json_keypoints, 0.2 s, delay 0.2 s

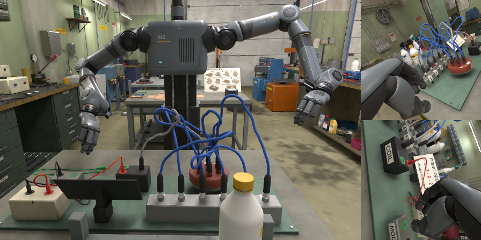R 492 -310 129, 41 -28 -87, 75 64 15, 21, tips 17 28 123, 25 66 125, 6 66 125, -13 40 67. L 420 470 222, 17 -39 -91, -82 45 -35, 24, tips 16 -27 124, 25 -67 125, 6 -67 125, -13 -41 66. Base. Camera 1281 106 473, -96 -8 -28, -8 100 -1
{"right": {"points": [442.9, -276.5, 232.9, 477.0, -323.1, 125.7, 507.9, -296.8, 131.9], "thumb": [17.0, 28.1, 123.1], "index": [25.2, 65.7, 124.5], "middle": [5.6, 65.6, 124.5], "ring": [-13.1, 40.0, 66.5]}, "left": {"points": [400.0, 516.7, 330.6, 402.0, 479.6, 214.4, 438.1, 460.0, 229.6], "thumb": [16.2, -26.7, 123.6], "index": [25.3, -67.0, 124.6], "middle": [5.6, -67.0, 124.6], "ring": [-13.2, -40.7, 66.2]}, "base": [0.0, 0.0, 0.000]}

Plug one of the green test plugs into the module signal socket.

{"right": {"points": [434.5, -282.2, 229.3, 443.7, -315.7, 112.6, 479.7, -296.9, 117.2], "thumb": [17.0, 28.0, 123.1], "index": [25.2, 66.3, 124.5], "middle": [5.6, 65.1, 124.3], "ring": [-13.2, 39.9, 66.5]}, "left": {"points": [399.8, 516.8, 330.7, 401.9, 479.6, 214.5, 437.9, 460.1, 229.7], "thumb": [16.3, -26.6, 123.6], "index": [25.2, -67.0, 124.6], "middle": [5.6, -66.2, 124.7], "ring": [-13.3, -41.0, 65.4]}}
